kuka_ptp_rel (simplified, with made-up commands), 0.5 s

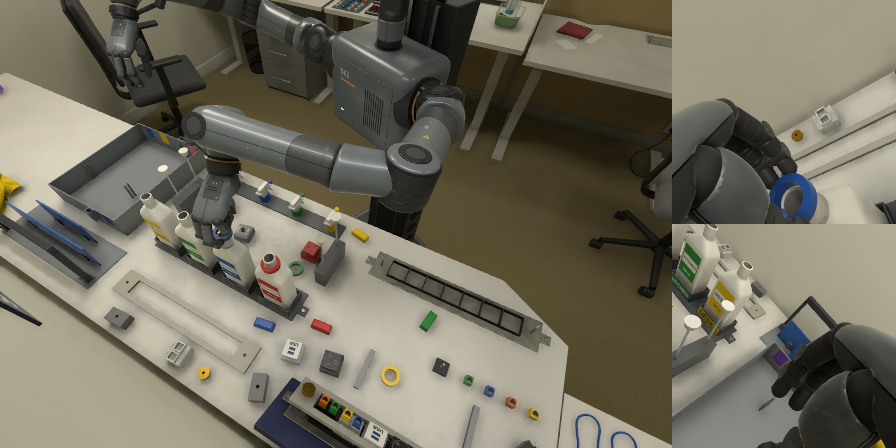R joints 37 92 -10 90 112 -82 -26, 549 -443 315, -1 0 -100, 76 65 0, 38, tips 17 19 124, 26 74 125, 6 74 125, -13 40 66. L joints 91 52 -71 90 -116 96 -92, 606 98 224, -1 0 -100, -82 -58 1, 34, tips 16 -21 123, 26 -71 124, 6 -71 124, -14 -43 56. Torso joints 576. Base. Camera 668 582 794, -37 -48 -79, -79 62 0

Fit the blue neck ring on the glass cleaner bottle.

R: GRIP(38.1)
L: PTP_REL {A1 -2.20, A2 -0.69, A3 -1.50, A4 0.72, A5 -1.76, A6 -2.09, A7 1.96}
L: GRIP(19.1)
